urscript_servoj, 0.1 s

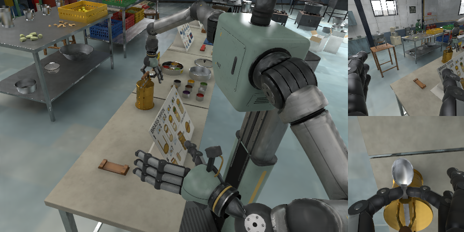R joints 82 98 -110 85 -60 3 -74, 292 -683 169, 2 -2 -100, -89 46 -3, 4, tips 0 -14 130, 23 78 145, 0 8 131, -23 77 145. L joints -30 48 54 122 -62 45 133, 404 329 499, 49 -87 -7, -86 -47 -19, 126, tips 0 76 145, 23 -74 147, 0 -74 147, -23 -74 147. Torso joints 883. Base. Camera 507 698 888, -23 -77 -59, -97 22 9
servoj([1.4291, 1.7091, -1.9215, 1.4891, -1.0549, 0.0439, -1.2989]) # right
rq_move(248) # right
set_thumb([0.000, -0.014, 0.130]) # right
set_index([0.023, 0.078, 0.145]) # right
set_middle([0.000, 0.008, 0.131]) # right
set_ring([-0.023, 0.077, 0.145]) # right
servoj([-0.5315, 0.8313, 0.9509, 2.1359, -1.0890, 0.7769, 2.3236]) # left
rq_move(0) # left
set_thumb([0.000, 0.076, 0.145]) # left
set_index([0.023, -0.074, 0.147]) # left
set_middle([0.000, -0.074, 0.147]) # left
set_ring([-0.023, -0.074, 0.147]) # left
set_torso([0.883])
set_base([0.000, 0.000, 0.0000])

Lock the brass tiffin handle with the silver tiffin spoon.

servoj([1.4281, 1.7083, -1.9190, 1.5028, -1.0562, 0.0372, -1.2857]) # right
rq_move(255) # right
set_thumb([0.000, -0.005, 0.124]) # right
set_index([0.023, 0.077, 0.145]) # right
set_middle([0.000, -0.006, 0.123]) # right
set_ring([-0.023, 0.078, 0.145]) # right
set_base([0.000, 0.000, 0.0003])
